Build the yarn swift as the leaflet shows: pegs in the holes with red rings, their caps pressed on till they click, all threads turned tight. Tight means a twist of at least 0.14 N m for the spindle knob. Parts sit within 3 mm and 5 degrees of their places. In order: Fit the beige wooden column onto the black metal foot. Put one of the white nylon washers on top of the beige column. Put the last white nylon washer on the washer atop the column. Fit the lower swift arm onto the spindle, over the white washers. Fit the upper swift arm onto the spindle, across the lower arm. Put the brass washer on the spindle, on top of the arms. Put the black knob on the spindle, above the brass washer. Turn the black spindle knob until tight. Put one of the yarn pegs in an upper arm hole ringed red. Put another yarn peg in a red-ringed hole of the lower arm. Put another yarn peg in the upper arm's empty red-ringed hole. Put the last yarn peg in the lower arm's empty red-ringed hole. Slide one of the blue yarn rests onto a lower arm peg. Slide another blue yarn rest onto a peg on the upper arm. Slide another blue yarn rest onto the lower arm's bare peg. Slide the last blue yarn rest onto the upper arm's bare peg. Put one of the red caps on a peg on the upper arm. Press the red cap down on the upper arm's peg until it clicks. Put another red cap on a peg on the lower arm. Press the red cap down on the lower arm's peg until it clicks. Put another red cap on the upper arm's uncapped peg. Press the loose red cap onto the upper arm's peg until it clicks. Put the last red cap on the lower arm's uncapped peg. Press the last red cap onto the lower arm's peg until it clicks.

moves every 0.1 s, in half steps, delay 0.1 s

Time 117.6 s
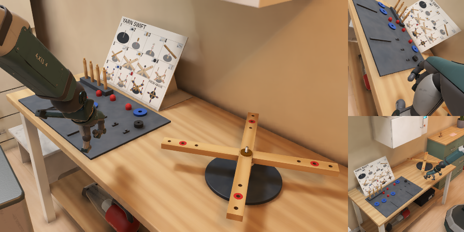C530 R445638450501600500525500597029t516516607i516578608m506544574e425526358

hold
R498500502
hold
hold
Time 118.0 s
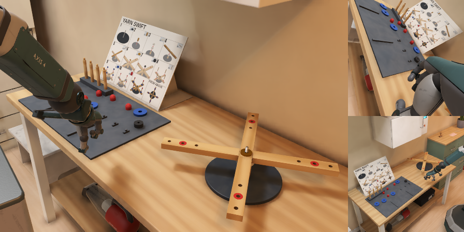C530 R444639450500600500524500597029t516516607i516578608m506544574e425526358

R498500500
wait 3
B502500499
B509500496
R500502502 B519500490
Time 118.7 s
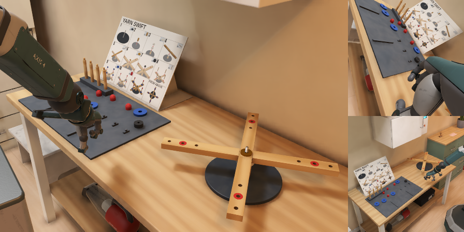C530 R444638450500600500524500597029t516516607i516578608m506544574e424526358

B529499483
B538499477
B546499474
R500500500 B553498471
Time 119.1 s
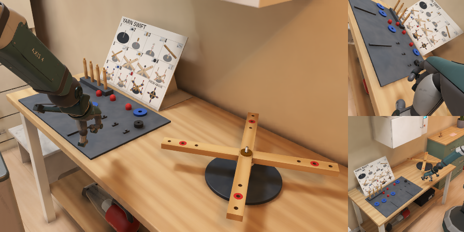C530 R442639459500600500528500596029t516516607i516578608m506544574e419527368

B559498468
B564498468
B567497467
B568497465
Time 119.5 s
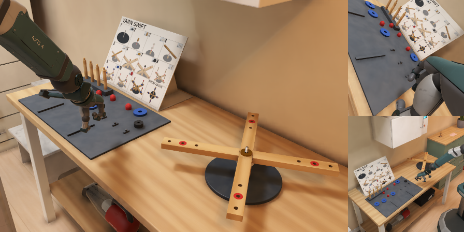C530 R441639478500600500536500593029t516516607i516578608m506544574e410527389

B568497467
B567497469
B564497470
B559498473
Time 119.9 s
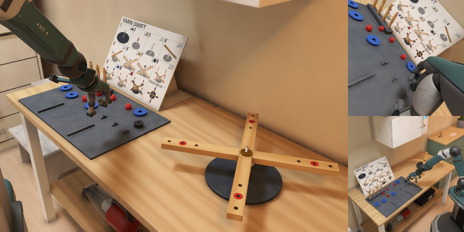C530 R442639500500600500546500589029t516516607i516578608m506544574e402527415

B554498476
B547498479
B538499483
R500500500 B529499489
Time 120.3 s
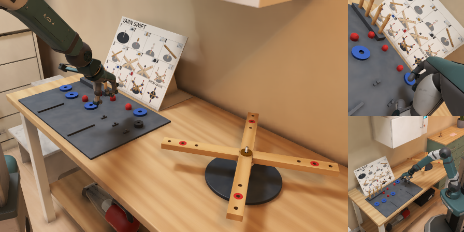C530 R444639518500600500553500585029t516516607i516578608m506544574e398527436

B519499492
B509499496
R500498498 B502499494
B500499481
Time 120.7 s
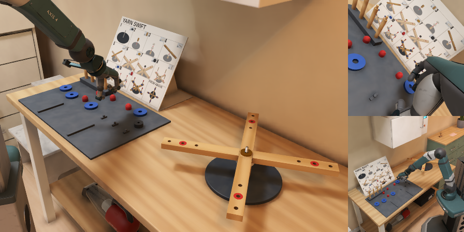C530 R445639526500600500555500584029t516516607i516578608m506544574e396527445

R500500500 B500499463
R502500500 B500499448
B500499438
R502500500 B500499432
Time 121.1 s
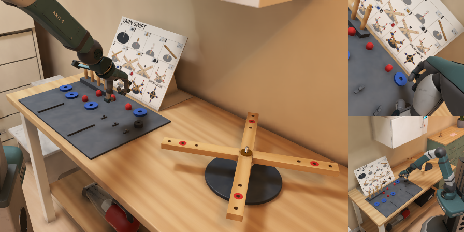C530 R456639519500600500563500578029t516516607i516578608m506544574e400527443

B500499431
B499499435
B499499443
B500499455
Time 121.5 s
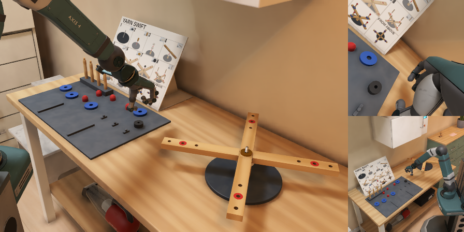C530 R478639502500600500577500564029t516516607i516578608m506544574e408527439

B500499470
R498500500 B499499487
R498498500
hold
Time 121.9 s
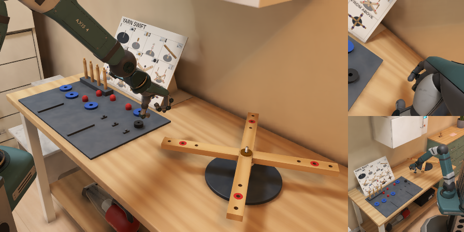C530 R487639492500600500583500556029t516516607i516578608m506544574e411527436

hold
hold
B500500500
Rt500499503i500502504m500500503
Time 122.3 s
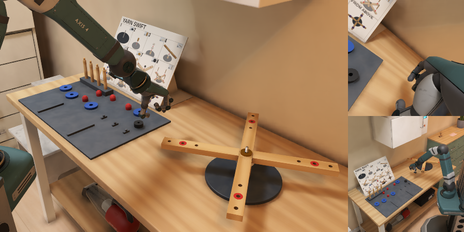C530 R487639492500600500583500556029t516516607i516578608m506544574e411527436

Rt501493511i501511513m499503520
Rt500483516i502522516m498525543
Rt498475513i507523511m499549545
Rt497480506i506514504m501557530
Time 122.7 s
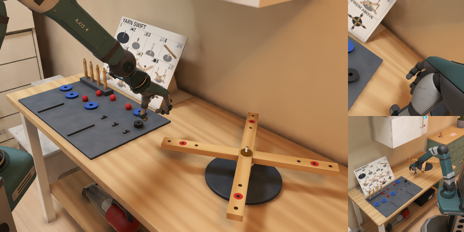C530 R487639492500600500583500556055t517505621i517596623m505554607e411527436

Rt500489500i505505500m502533509
Rt500496499i502501500m501520501
Rm501508499
Rt500504501i501498501m500498500
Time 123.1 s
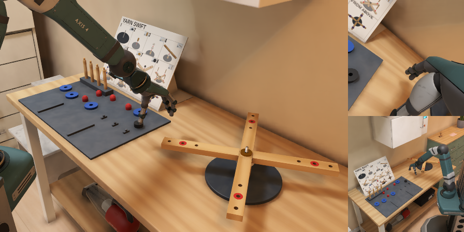C530 R487639492500600500583500556096t516489623i523605625m506600626e411527436

Rt500515501i500488501m500489499
Rt500515501i500488501m500489500
Rt500512500i500490500m500488500
Rt500511500i500491499m500488500
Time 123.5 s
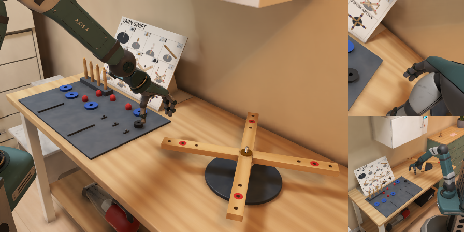C530 R487639492500600500583500556076t515503625i523593626m506594625e411527436

Rt500512500i500490500m500488500
Rt500506500i500489500m500489500
Rt500503500i500495500m500495500
Rt500502500i500496500m500496500
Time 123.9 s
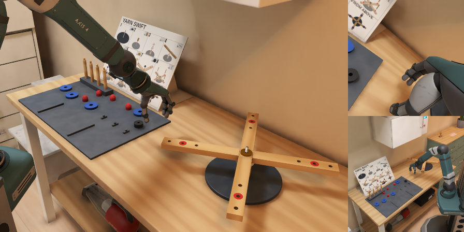C530 R487639492500600500583500556052t515513625i523582626m506579625e411527436

Rt500503500i500496500
Rt500500499i500499500m500499500
Rt500506499i500496499m500496499
Rt500501500i500499500m500499500
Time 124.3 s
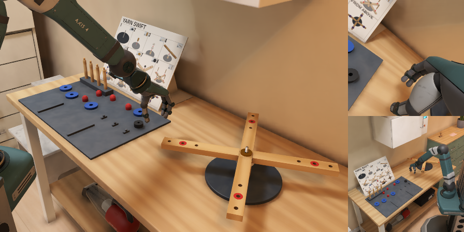C530 R487639492500600500583500556048t515515624i523578626m506577625e411527436

Rm500501500
hold
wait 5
R485494517500496500500
R472492536500490500500
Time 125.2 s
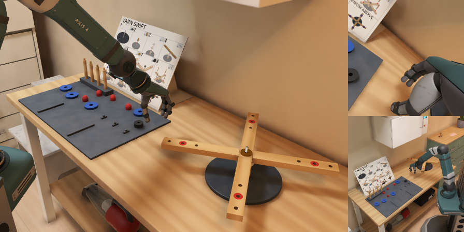C530 R487639492500600500583500556046t515516624i523577626m506577625e411527436

R461502550500486500500
R453516559500482500500
R451524563500482500500
R453526559500484500500
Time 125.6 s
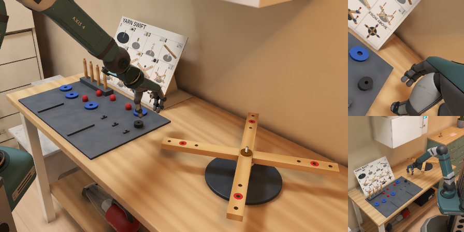C530 R481639500500600500578500563046t515516624i523577626m506577625e410527439

R460530548500488502500
R470530538500490502500
R483518523
R492506508
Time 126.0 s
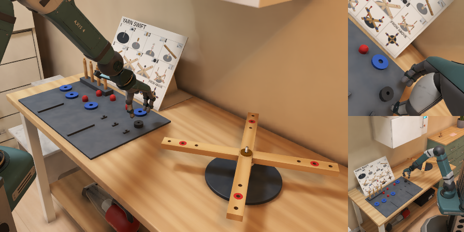C530 R472645511500600499570500571046t515516624i523577626m506577625e411529445

R496500502502500500500
hold
hold
R500518502
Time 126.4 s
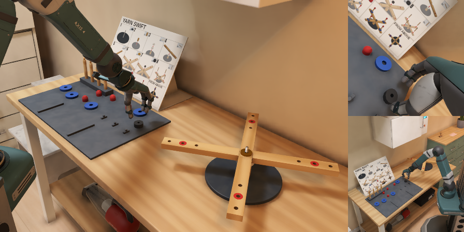C530 R471646513500600500570500572046t515516624i523577626m506577625e411530446

R500538502
R500544502
R500540502
R500534500
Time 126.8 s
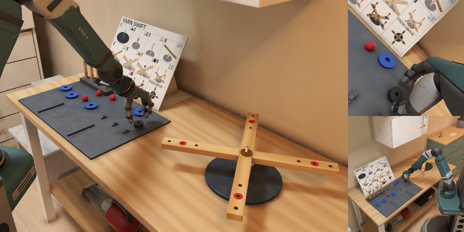C530 R471653513500600500570500572046t515516624i523577626m506578625e414532449

R500526500
hold
R498504500
hold
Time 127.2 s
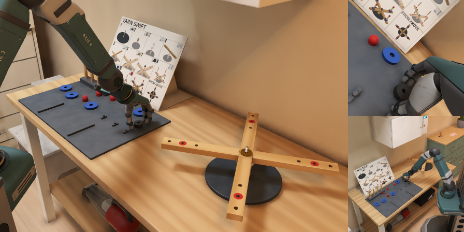C530 R471658513500600500570500572046t515516624i523577626m506578625e417535452

hold
Rt500505500i500495500m500495500
hold
Rt500505500i500494500m500495500
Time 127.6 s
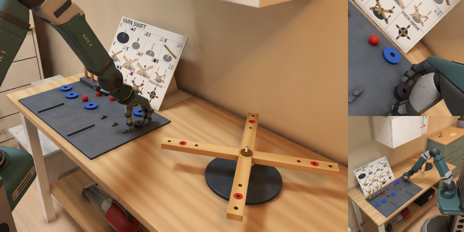C530 R470658513500600500569500572042t515518624i523575626m506575625e417535452

Rt500504500i500494500m500495500
Rt500504500i500494500m500495500
Rt500504500i500494500m500495500
Rt500504500i500494500m500495500
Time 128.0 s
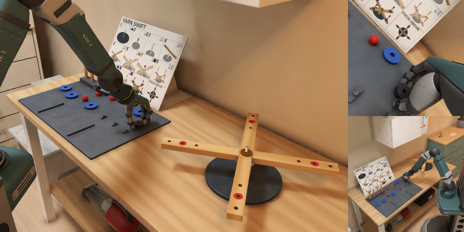C530 R471658513500600500569500572030t516523624i523568626m506569625e417535452

Rt499500500i500499500m500495500
Rt500503499i500497499m500499499
Rt501511497i499494498m500497498
Rt501518495i499491497m500495497
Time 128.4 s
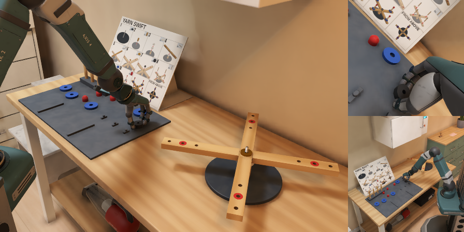C530 R471658513500600500569500572028t515523624i524565626m506566625e417535452

Rm500494498
R502496500m500493498
R504480498
R510462491500502500500t502516497i499491498
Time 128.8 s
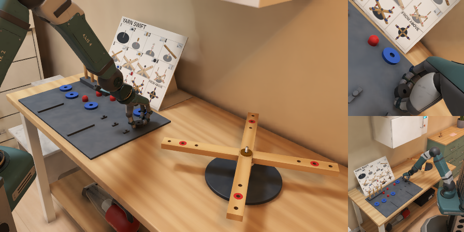C530 R471658513500600500569500572025t515526624i524565625m506566625e417535452

R529456474500508500500t503516496
R552458457500514500500t503517496m499492497
R569462444500520500500i498491497
R577466436500522500500
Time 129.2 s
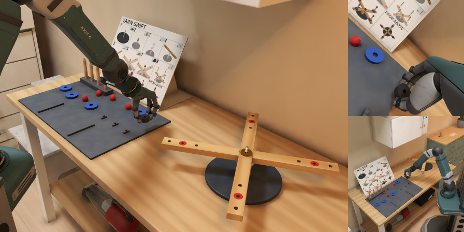C530 R479648507500600500575500566025t515526624i524565626m506566625e415531446

R581468432500522500500
R582470430498520500500
R582470430498520500500
R582470428500520498500
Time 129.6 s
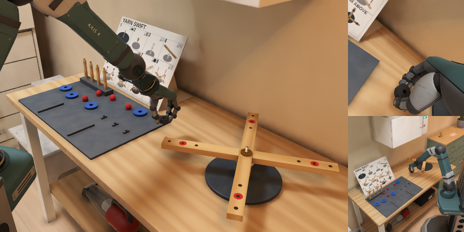C530 R495642493500600500585500553025t515525624i524565625m506566625e417530440

R582470428500520498500
R582472430500520500500
R582472430500518500500
R580470430500518500500
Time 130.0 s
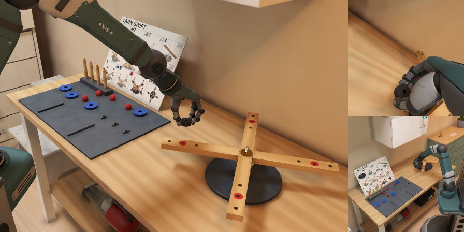C530 R511636480500600500591500542025t516525624i524565625m506566625e422531435

R580468430500518498500
R580470430500516498500
R580470428498516500500
R580472428500516500500
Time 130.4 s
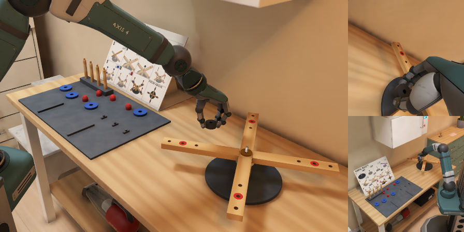C530 R530629464500600500596500528025t516525624i524565625m506566625e428533431

R577472432500514498500
R573476436500512498500
R563486445500510498500
R550498457500508500500
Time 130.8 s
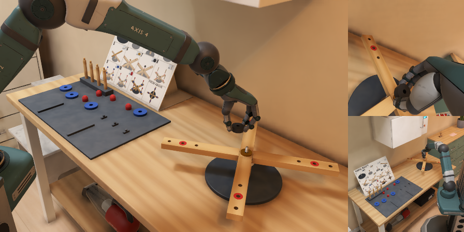C530 R546623450500600500598500518025t516525624i524565625m506566625e436539427

R527502475
R507500490500502498500
R500498496
hold
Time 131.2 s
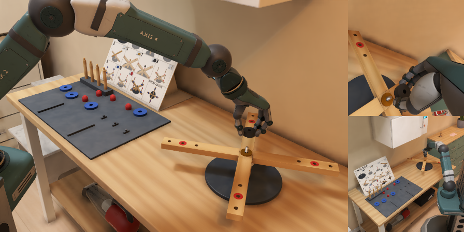C530 R551623446500600500599500515025t516525624i524565625m506566625e441542426

R500502500
R500516502
R498530504
R498536502
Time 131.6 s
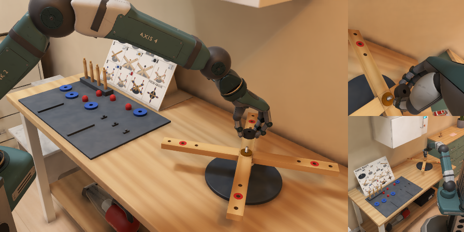C530 R551624446500600500599500515025t516525624i524565625m506566625e441542426

R500530502
R500522500
R500514500
R500512500
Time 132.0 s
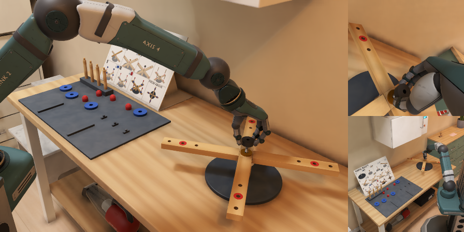C530 R551631446500600500599500515025t516525624i524565625m506566625e443544426

R498512500
hold
R500502500
hold
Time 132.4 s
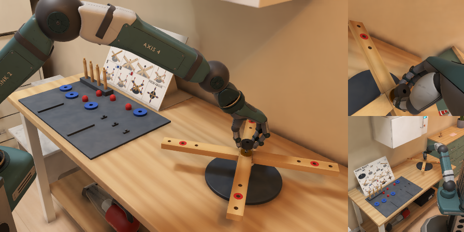C530 R551633446500600500599500515025t516526624i524565625m506566625e443545426

hold
R500506500
R500512500
hold
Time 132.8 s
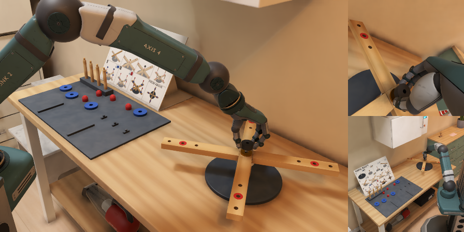C530 R551634446500600500599500515025t516526624i524565625m506566625e443545426

hold
R498500500
hold
R498500500502502500500t501517495i498490497m501493497
R500500498510516501500
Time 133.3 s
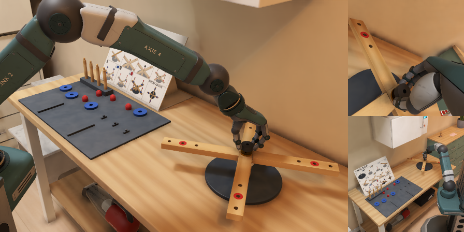C530 R551635446500600500599500514025t516526624i524565625m506566625e444545426

R500500494522530503500
R500500494526538501500
R498500494528536499500
R498500494528536497500
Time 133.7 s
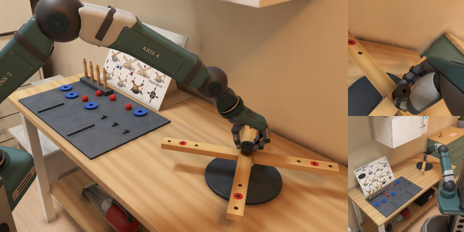C530 R551635446501599516600500493025t515526624i523565625m507566624e443545426

R498500494528534495500
R496500494528532493500
R496500494526530493500
R496502494526528491500
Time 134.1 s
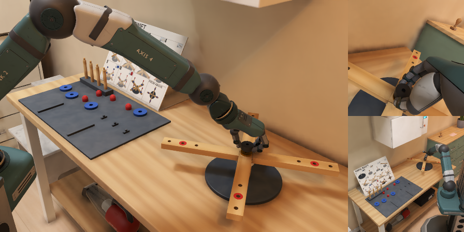C530 R551635446512593534595500468025t515526624i523565626m507567624e441543424

R496502494525526489500
R494502496525524487500
R494502496523520487500
R496500498514512493500
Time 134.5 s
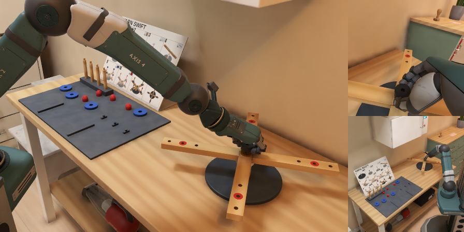C530 R551635446527584548587500451025t515526624i523565626m507566624e440541424

R498500498
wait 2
Rt501509498i499494498m500496499
Rt499500500i500501500m500499500
Rt500498500i500502500m500502500
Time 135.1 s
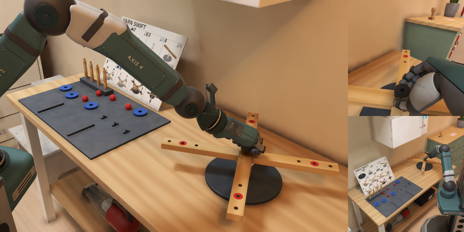C530 R551635445530581550585500448026t516525624i524566626m507566624e439541424

Rt500496500i500504500m500504500
Rt500490500i500513500m500511501
Rt499483500i500518499m500517501
Rt499488500i500514499m499513501
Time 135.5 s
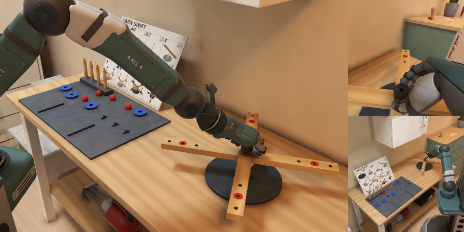C530 R551635445530581550585500448041t516518624i524575626m507574624e439541424

Rt500494500i500506500
Ri500501500
hold
R500498502494494502500
R502496502482484509500
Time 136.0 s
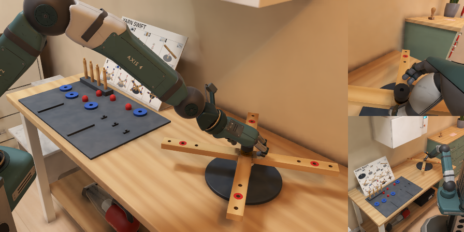C530 R551635445530581550585500448060t515509624i524584625m506584625e439541424

R504494504471474514500
R504496504465466516500
R504496506461460514500
R504496508461454512500
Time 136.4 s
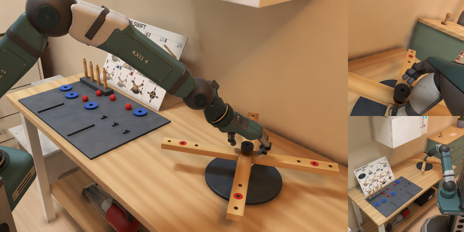C530 R551635445515592537593499464060t516509624i524585625m506584625e440542424

R504498508460452508500
R502500508464452504500
R504498506470460500500
R506496506478468499500
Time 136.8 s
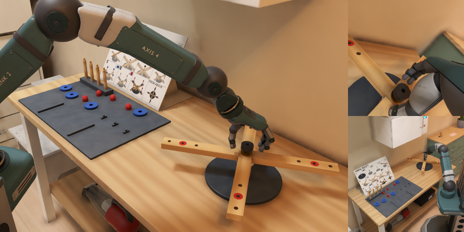C530 R551635446501599515600500494060t516509624i524585625m506584625e443545426

R508498504486480499500
R510498503
hold
R502500500500500500500
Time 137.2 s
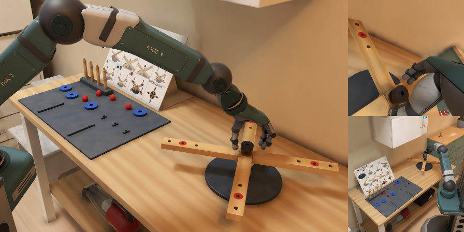C530 R553634446500600500599500515060t516509624i524585625m506584625e445546426

hold
hold
hold
R511500517500498500500
R522500533500496500500
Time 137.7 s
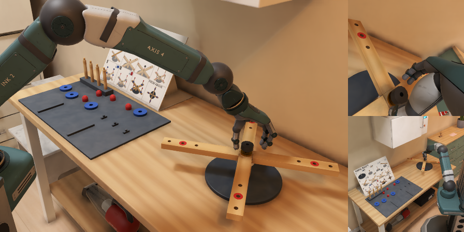C530 R553634446500600500599500515060t516509624i524585625m506584625e445547426

R528500529500496500500
R529500518
R532500508t500504500
R532500498t498507500
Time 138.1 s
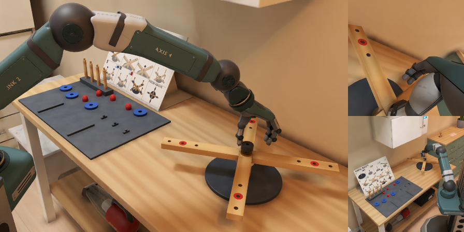C530 R558634451500600500598500517065t516505624i524585625m506584625e449552429

R527500487500502498500t496508500
R521500477500504498500t492508500
R513500471500504500500t490507500
R502502466500504500500t488502500
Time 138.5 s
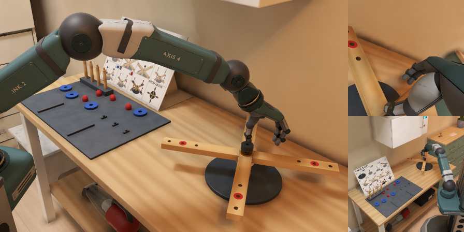C530 R564634450500600500599500515058t526511624i524585625m506584625e453556428

R488502471t487496499
R477502479t490493499
R471502489500500500500t493491500
R470500498500500500500t498490500
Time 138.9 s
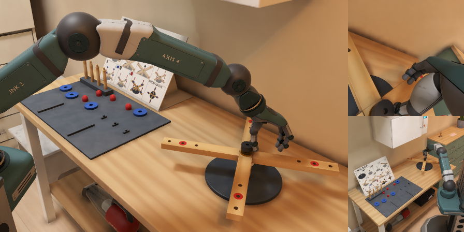C530 R563634443500600500599500513052t510517623i524585625m506584625e451554426

R474498507500498500500t501493500
R477500517500496500500t503495500
R485500525500496500500t505499501
R495500528500496500500t506501501
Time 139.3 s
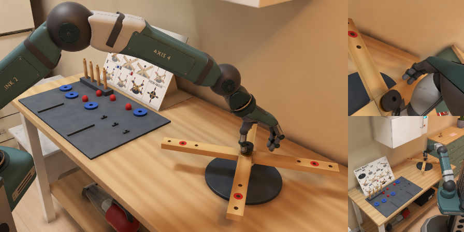C530 R557635445500600500599500514062t509507623i524585625m506584625e448549426

R506500530500496500500t507504501
R515500525500496500500t506506501
R525500519t506508500
R530500508t503509500
